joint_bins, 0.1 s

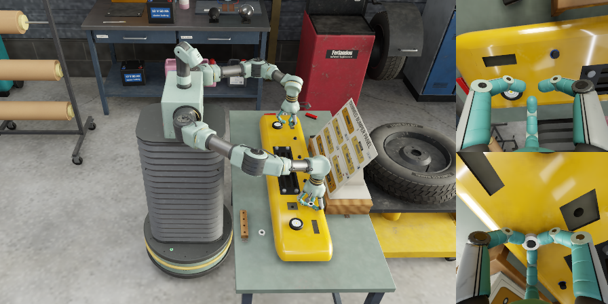R joints 96 44 -111 62 -106 92 48, 598 -404 65, -1 0 -100, -51 86 0, 21, tips 0 -21 131, 16 9 132, -15 9 132. L joints 88 25 -81 85 -134 120 -46, 553 116 128, 0 0 -100, 42 -91 0, 23, tips 0 19 132, 17 -10 133, -17 -10 132. Torso joints 323. Base. Camera 202 -1589 1382, 2 76 -65, 100 -1 2

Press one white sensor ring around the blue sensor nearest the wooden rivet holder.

128 128 128 129 128 128 129 12 128 121 133 137 133 137 119 134 136 129 132 128 129 128 129 130 70 128 132 128 132 126 128 125 126 128 128 128 128 128
